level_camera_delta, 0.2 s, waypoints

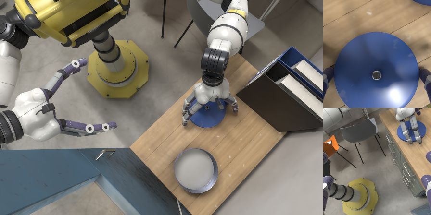R -241 717 170, 63 63 46, 41 23 -88, 202, tips 29 -117 235, 29 116 235, -29 116 235, -29 -116 235. L 228 1042 171, 10 90 -41, -97 0 -25, 202, tips 29 129 228, 29 -128 227, -29 -112 234, -29 111 235. Camera 1926, 0 98 18, 100 0 0

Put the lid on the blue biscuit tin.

R500500500 L500500500t500501499i500500500m500515504r500485504
